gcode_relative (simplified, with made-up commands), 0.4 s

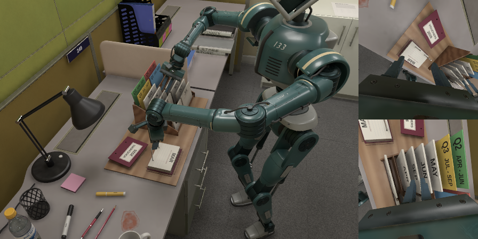R 479 -270 198, 46 9 -88, 79 -49 37, 13. L 606 76 229, 8 -34 -94, -3 -94 33, 70. Base. Camera 703 883 1047, -18 -72 -67, -96 26 -2

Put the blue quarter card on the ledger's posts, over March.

T1 G91 G1 X11.6 Y-86.0 Z26.2 A8.2 B12.8 C0.9 S13.1
